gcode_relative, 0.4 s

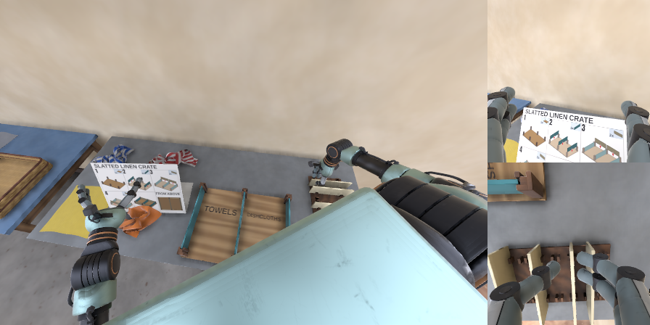R 327 -545 176, 0 0 -100, 85 -52 0, 20, tips 0 -19 146, 12 18 146, -12 18 146. L 510 246 435, 99 -11 -5, -11 -98 -17, 126, tips 0 75 145, 12 -74 147, -12 -74 147. Base. Head -25 55. Camera 117 -36 903, 52 -24 -82, -42 -91 0

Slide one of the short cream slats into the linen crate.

T1 G91 G1 X0.0 Y0.4 Z0.2 A0.0 B0.0 C0.0 S20.6
T2 G91 G1 X0.1 Y0.3 Z-0.2
M100 (base) 4.4 -27.7 -0.9
